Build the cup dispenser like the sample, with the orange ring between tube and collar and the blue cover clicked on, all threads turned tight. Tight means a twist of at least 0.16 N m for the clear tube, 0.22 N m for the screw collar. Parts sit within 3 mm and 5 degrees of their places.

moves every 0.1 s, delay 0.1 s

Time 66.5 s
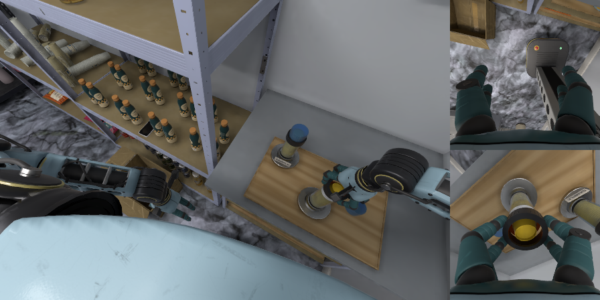C560 R589636293505599516452489587053t519466630i519535631m481536631r481466631e629559225 L458663285500600500595500469112t519566631i519434631m481434631r481566631e390572284

R500503500490500503500t499519496i501467490m501468491r501532491
R500503500489500504500i501467490m501468491r501532491
R500503500491500504500i501467490m501468491r501532491
R500503500493500503500i501467490m501468491r501532491
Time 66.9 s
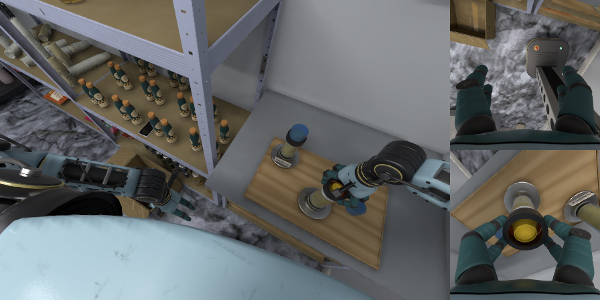C560 R590637294502600505453496588053t519466630i519535631m481536631r481466631e628559230 L458663285500600500595500469112t519566631i519434631m481434631r481566631e390572284

R500504499i501467490m501468491r501532491
R499505499i501467490m501468491r501532491
R499504498i501467490m501468491r501532491
Ri501467490m501468490r501532490
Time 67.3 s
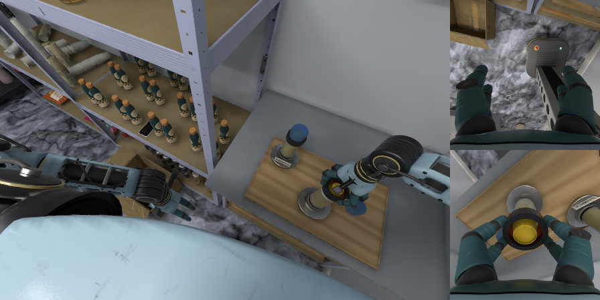C560 R590639294500600500453499588053t519466630i519535631m481536631r481466631e628560231 L458663285500600500595500469112t519566631i519434631m481434631r481566631e390572284

R500501499i501467490m501468491r501532491
Ri501467490m501468491r501531491
Ri501467490m501468491r501532490
Ri501467490m501468491r501532490
R500500499500510500500i501467490m501468491r501532491
R500500499500532500500i501467490m501468491r501531491
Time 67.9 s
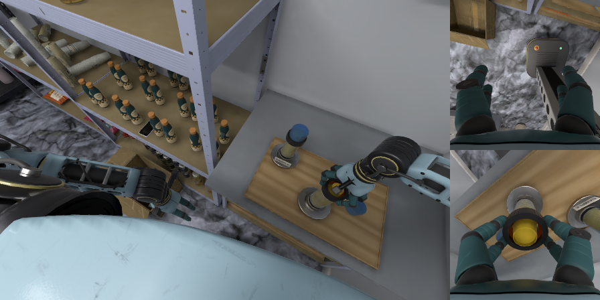C560 R590639294500600501454499589053t519466630i519535631m481535631r481466631e628560231 L458663285500600500595500469112t519566631i519434631m481434631r481566631e390572284

R500500499500554500500i501467490m502468491r501531491
R500501499500568500500i502467490m502468491r502532490
R500501499500573501500i502467490m502468491r502532490e499501502
R500501499500575501500i502467490m502468491r502532491
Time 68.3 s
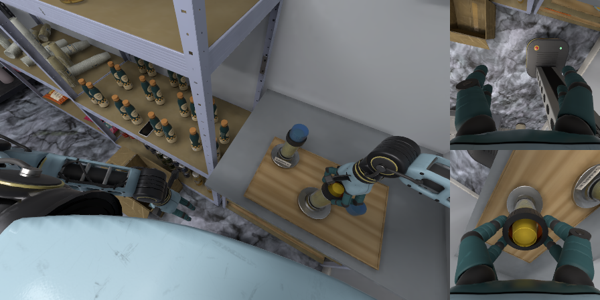C560 R590639294500600501508499600053t519466630i519535631m481535631r481466631e628561231 L458663285500600500595500469112t519566631i519434631m481434631r481566631e390572284

R500500499500576501500i502467490m502468491r502531491
R500501499500576500500i502467490m502468491r502532490
R500501500500576500500i502467490m502468491r502532490
R500501499500576500500i502467490m502468491r502532490
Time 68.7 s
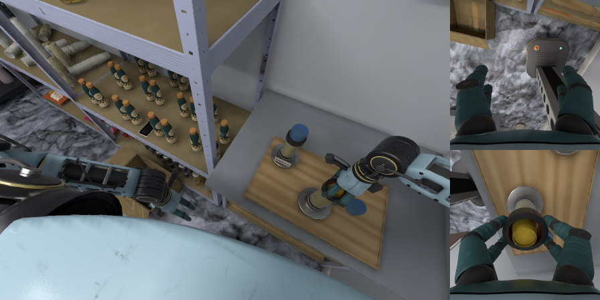C560 R589639294501600500585499552053t519466630i519535631m481535631r481466631e628562231 L458663285500600500595500469112t519566631i519434631m481434631r481566631e391572284

R500500499500576500500i502467490m502468491r502532491
R500501499500576500500i502467490m502468491r502532490
R501501500500576500500i502467490m502468491r502532490e500502500
R501501499501576500500i502467490m502468491r502532490
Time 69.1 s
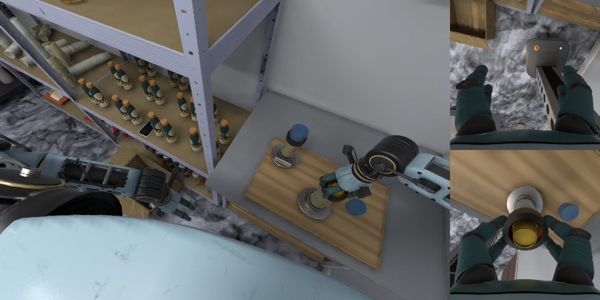C560 R589639294501600499595499470053t519466630i519535631m481535631r481466631e627563231 L458663285500600500595500469112t519566631i519434631m481434631r481566631e391572284

R501500499501575500500i502467490m502468491r502532490
R501501499501575500500i502467490m502468491r502532490
R501501499500576500500i502467490m502468491r502532490
R501501499500576500500i502467490m502468491r502532490
